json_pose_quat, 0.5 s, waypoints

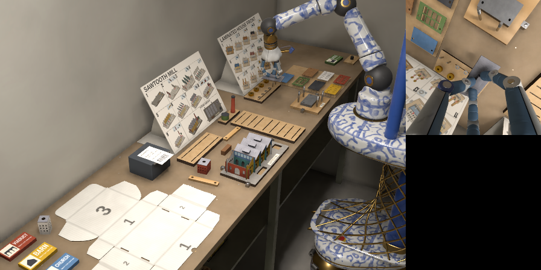R 522 28 123, -4 -22 -97, -1 97 -22, 17, tips 0 -4 144, 21 11 146, -19 10 146. Base. Camera -363 2092 1180, 45 -72 -53, -85 -52 -1
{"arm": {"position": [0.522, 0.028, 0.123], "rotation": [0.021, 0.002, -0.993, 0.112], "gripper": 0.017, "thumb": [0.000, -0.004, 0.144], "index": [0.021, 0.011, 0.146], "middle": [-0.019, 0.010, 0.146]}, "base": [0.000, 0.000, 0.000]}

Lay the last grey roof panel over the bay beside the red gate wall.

{"arm": {"position": [0.521, 0.028, 0.122], "rotation": [0.020, 0.001, -0.994, 0.104], "gripper": 0.002, "thumb": [0.000, 0.002, 0.141], "index": [0.007, 0.006, 0.140], "middle": [-0.005, 0.005, 0.140]}, "base": [-0.004, 0.124, -0.002]}
